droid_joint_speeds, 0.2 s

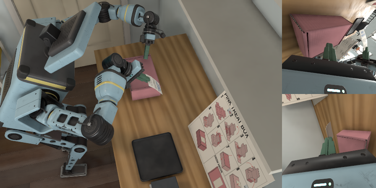R joints 150 41 -90 119 -109 84 -14, 560 -144 220, 70 4 -71, -71 -6 -71, 0. L joints 125 31 -80 70 -48 83 -141, 588 91 126, -26 -70 -66, 12 -70 70, 0. Torso joints 277. Base. Camera 447 -999 1271, 6 59 -80, 99 -13 -3

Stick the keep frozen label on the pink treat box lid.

[-0.03, -0.79, -0.02, -0.21, -0.08, 0.17, 0.56, 1.00, 0.00, 0.00, 0.00, 0.00, 0.00, 0.00, 0.00, 1.00, 0.001, 0.000, 0.000, 0.00]
